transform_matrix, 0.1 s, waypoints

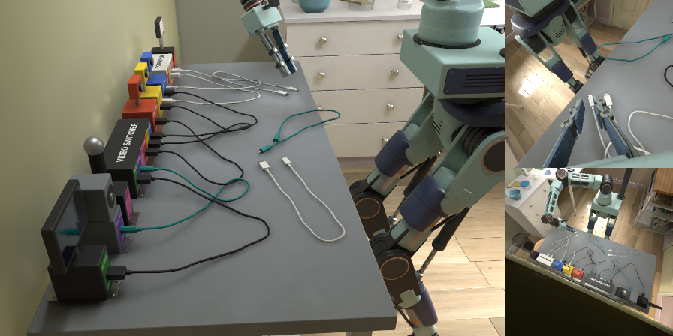R 383 -198 864, -45 35 -82, 62 78 0, 22. Base. Camera 516 1093 1313, -2 -86 -51, -100 3 -2
matrix: -0.642 0.624 -0.447 0.383 0.514 0.782 0.353 -0.198 0.569 -0.003 -0.822 0.864; gripper: 0.022
base: 0.000 0.000 0.000

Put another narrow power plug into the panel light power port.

matrix: -0.634 0.633 -0.444 0.378 0.518 0.774 0.364 -0.193 0.574 0.001 -0.819 0.844
